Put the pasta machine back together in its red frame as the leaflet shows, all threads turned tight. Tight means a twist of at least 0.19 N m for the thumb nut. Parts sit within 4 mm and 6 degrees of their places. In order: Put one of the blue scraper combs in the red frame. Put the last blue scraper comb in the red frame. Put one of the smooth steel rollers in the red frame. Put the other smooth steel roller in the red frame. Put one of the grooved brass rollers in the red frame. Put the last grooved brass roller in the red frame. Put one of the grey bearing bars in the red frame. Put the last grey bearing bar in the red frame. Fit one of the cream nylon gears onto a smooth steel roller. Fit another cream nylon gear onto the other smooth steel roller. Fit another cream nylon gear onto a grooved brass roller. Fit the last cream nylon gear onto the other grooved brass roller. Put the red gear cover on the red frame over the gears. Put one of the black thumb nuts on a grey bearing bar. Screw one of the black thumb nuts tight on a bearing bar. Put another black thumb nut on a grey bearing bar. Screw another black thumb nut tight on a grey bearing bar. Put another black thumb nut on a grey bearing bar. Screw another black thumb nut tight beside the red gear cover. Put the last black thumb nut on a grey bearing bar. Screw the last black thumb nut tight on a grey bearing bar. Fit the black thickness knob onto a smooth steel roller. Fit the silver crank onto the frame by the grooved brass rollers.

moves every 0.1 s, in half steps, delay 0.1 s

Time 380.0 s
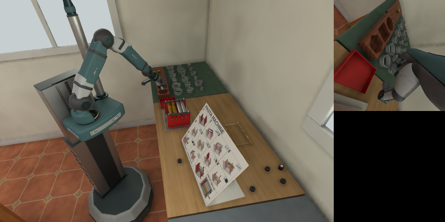C539 R484680545548586485514509599022t516521606i517573607m507543574e416564482

R495498502516520509500
R495498502519524512500
R495498502520528515500
R495500502522528516500
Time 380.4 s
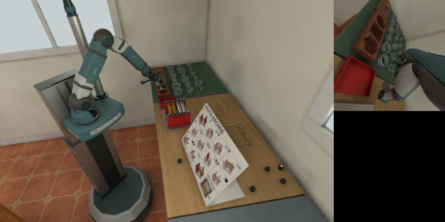C539 R482680545540591489528500596022t516521606i517573607m507543574e416564482

R495500502522528514500
R496500500522528514500
R496498500522526514500
R495500502522526514500
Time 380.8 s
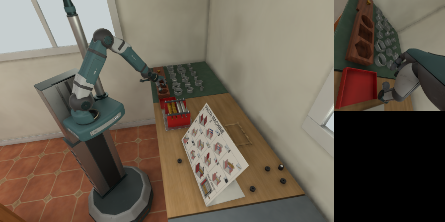C539 R481680546527596499550488586022t516521606i517573607m507543574e416564481

R493500501522526516500
R494500500522526516500
R496500500523526516500
R496500500524526515500
